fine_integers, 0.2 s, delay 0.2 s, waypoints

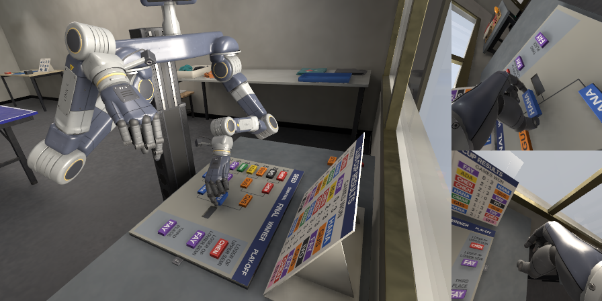R 400 -352 334, 0 0 -100, 100 -1 0, 17, tips 15 24 124, 15 69 125, 7 43 74, -10 40 66, -22 39 60. L 322 -106 38, 19 8 -98, -31 95 1, 38, tips 15 -9 124, 15 -81 125, 6 -44 70, -10 -41 62, -21 -40 56. Base. Camera 837 -554 546, -65 62 -44, 71 70 -7
39988,-35154,33427,-22265,-22113,-18,1736,1518,2401,12447,1512,6929,12491,667,4344,7388,-986,4024,6580,-2154,3934,5952,32152,-10618,3849,-4630,29049,677,3827,1497,-919,12437,1506,-8112,12513,622,-4381,6953,-967,-4089,6191,-2126,-3959,5621,0,0,0

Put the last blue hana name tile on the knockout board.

40013,-35063,33462,-22430,-21994,-32,1736,1528,2458,12383,1670,6787,12491,663,4355,7410,-989,4040,6581,-2138,3955,5921,31701,-14353,3178,-4133,29038,426,2317,1497,-1419,12437,1522,-7780,12505,624,-4384,6945,-961,-4116,6137,-2115,-4003,5585,-40,-19,1
